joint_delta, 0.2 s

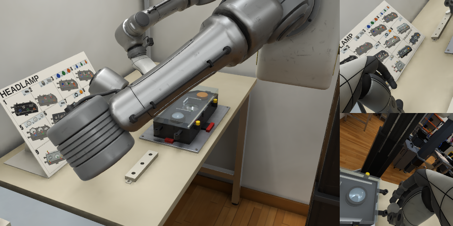R joints 69 40 -80 101 114 -75 -89, 492 -71 169, 0 0 -100, -91 42 0, 17, tips 16 34 134, 25 67 136, 7 67 135, -11 47 60. L joints 37 60 -72 124 20 -53 59, 535 182 143, 0 0 -100, -88 48 0, 13, tips 16 -30 122, 18 -72 123, 7 -47 80, -11 -44 71. Torso joints 890. Base. Camera -32 906 694, 38 -80 -47, -90 -43 -1

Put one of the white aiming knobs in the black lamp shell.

R501425470459474445399485t499512496i499493498m500494498r500500500 L498499500498498502500499t500500500i500500500m500500499r500500500 T502 B500500500
